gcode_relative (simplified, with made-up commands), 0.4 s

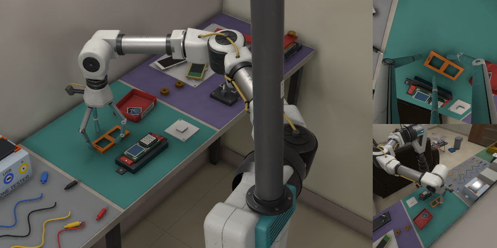R 670 -288 30, 0 0 -100, -11 -99 0, 74, tips 0 -44 199, 37 22 199, -38 22 199. Camera -267 786 1248, 40 -66 -63, -85 -53 2

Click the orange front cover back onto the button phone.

G91 G1 X0.4 Y0.1 Z-12.5 A0.0 B0.0 C0.0 S74.7
